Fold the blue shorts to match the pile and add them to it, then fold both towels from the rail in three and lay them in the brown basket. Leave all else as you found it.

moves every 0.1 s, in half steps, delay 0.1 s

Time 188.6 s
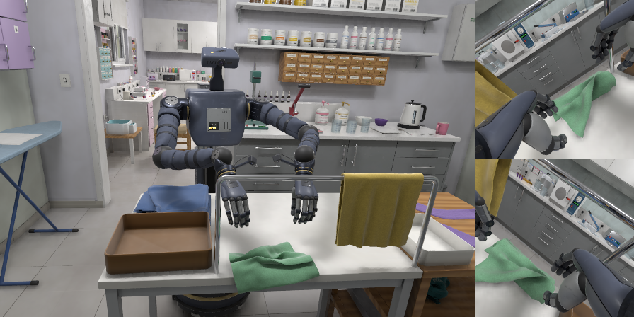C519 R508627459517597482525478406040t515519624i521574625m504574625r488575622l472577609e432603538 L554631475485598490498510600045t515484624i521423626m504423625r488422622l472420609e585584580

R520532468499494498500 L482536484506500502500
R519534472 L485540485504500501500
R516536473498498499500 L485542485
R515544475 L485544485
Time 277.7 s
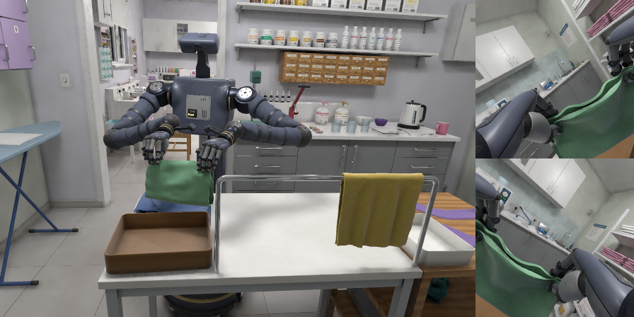C519 R431597505495583445481445419004t516536625i523553627m504555627r488546621l472549609e366597579 L473597492469583453533555577003t516465625i521446626m503448626r488455620l473451609e573582561

R477500458501486498500e469480508 L482502484502486501500
R477502456500486500500e471478506 L484502483502486501500
R479502457500486500500e476482505 L484502483500486500500
R483502458500486500500 L487502482500486500500
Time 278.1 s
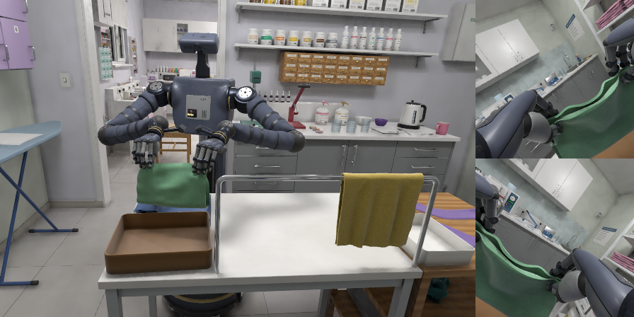C519 R426597495501584445489446417004t516536625i523553627m504555626r488546621l472549609e360593581 L469597489474584452525554580003t516465625i521446626m503448626r488455620l473451609e565586556

R483502460500486500500 L487504480501486498500
R484502460501486498500 L488504478501486498500
R485504458501486498500 L488504476500486500500
R487504459500486500500 L490504476500486500500
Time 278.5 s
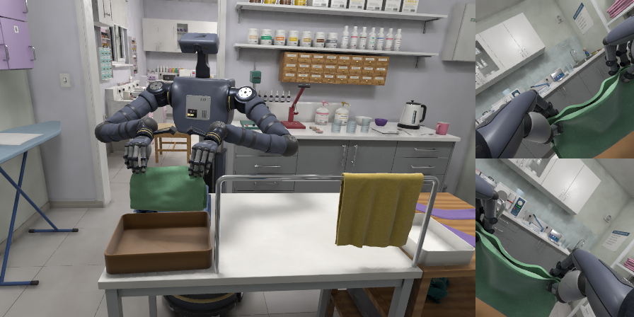C519 R422598486507584446497446416004t517536625i523553627m504555626r488545621l472549609e357590581 L467598484480584449516554583003t515465625i521446626m503448626r488455620l473451609e557590552

R489504459500486500500 L492504477500486500500
R491504458500486500500 L495504476500486500500
R493506458500486500500e499478487 L495504474500486500500
R497506460500486500500e500476485 L495506474500488500500
